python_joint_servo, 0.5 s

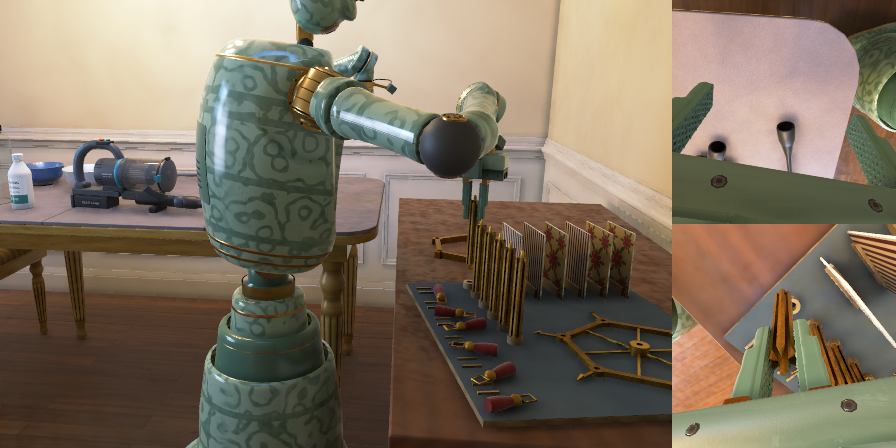R joints 71 69 -60 133 127 -122 53, 373 -291 156, 0 0 -100, 76 -65 0, 17. L joints 22 86 7 130 150 -135 62, 341 392 241, 1 0 -100, -50 -87 0, 110. Torso joints 276. Base. Camera -174 -1359 435, 23 94 -25, 97 -24 1
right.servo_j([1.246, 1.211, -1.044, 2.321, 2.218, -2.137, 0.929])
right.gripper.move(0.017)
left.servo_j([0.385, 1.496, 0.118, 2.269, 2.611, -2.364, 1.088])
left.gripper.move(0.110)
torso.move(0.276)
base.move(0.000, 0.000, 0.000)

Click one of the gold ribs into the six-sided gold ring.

right.servo_j([1.430, 0.739, -1.218, 2.067, 2.238, -2.258, 1.283])
right.gripper.move(0.000)
left.servo_j([0.386, 1.494, 0.115, 2.269, 2.608, -2.363, 1.087])
